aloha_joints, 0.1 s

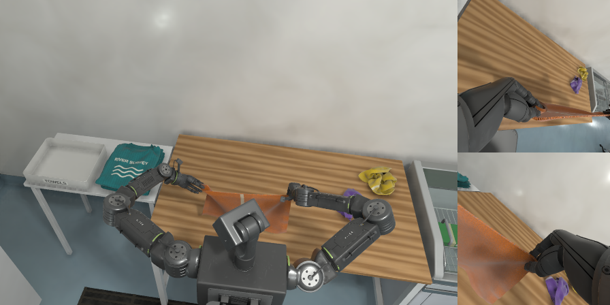R joints 126 51 -137 124 47 -46 91, 524 -200 328, 14 9 -99, 99 7 14, 0, tips 13 31 105, 19 42 106, 2 37 105, -10 38 102, -23 73 92. L joints 91 63 -107 89 144 -47 45, 534 186 325, -26 -93 -24, -71 2 70, 0, tips 10 -35 104, 19 -41 105, 4 -43 106, -11 -38 102, -24 -40 92. Torso joints 850. Base. Camera -517 -1 1651, 69 5 -72, 11 -99 3
[1.584, 1.095, -1.866, 1.553, 2.521, -0.819, 0.788, 0.00, 0.010, -0.035, 0.104, 0.019, -0.041, 0.105, 0.004, -0.043, 0.106, -0.011, -0.038, 0.102, -0.024, -0.040, 0.092, 2.196, 0.884, -2.399, 2.162, 0.816, -0.799, 1.588, 0.00, 0.013, 0.031, 0.105, 0.019, 0.042, 0.106, 0.002, 0.037, 0.105, -0.010, 0.038, 0.102, -0.023, 0.073, 0.092, 0.850, 0.000, 0.000, 0.000]

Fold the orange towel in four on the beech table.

[1.584, 1.095, -1.866, 1.552, 2.522, -0.820, 0.788, 0.00, 0.017, -0.067, 0.085, 0.015, -0.022, 0.096, 0.004, -0.033, 0.100, -0.011, -0.039, 0.102, -0.023, -0.041, 0.092, 2.197, 0.884, -2.399, 2.162, 0.817, -0.799, 1.587, 0.00, 0.018, 0.064, 0.087, 0.015, 0.023, 0.097, 0.005, 0.030, 0.101, -0.011, 0.038, 0.103, -0.023, 0.073, 0.093, 0.850, 0.000, 0.000, 0.000]
